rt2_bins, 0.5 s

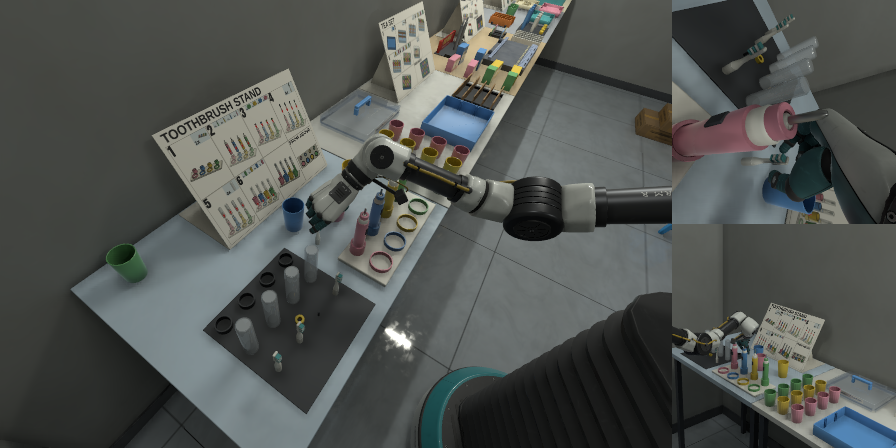R 684 -355 71, 37 -18 -91, 52 85 5, 14, tips 15 26 124, 15 68 126, 7 44 66, -10 41 60, -22 41 53. Base. Camera 659 130 643, -2 -65 -76, -100 -6 8

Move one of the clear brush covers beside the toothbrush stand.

0 128 129 136 128 128 128 181 128 121 128 128 135 128 128 128 131 128 128 130 128 128 130 128 128 128
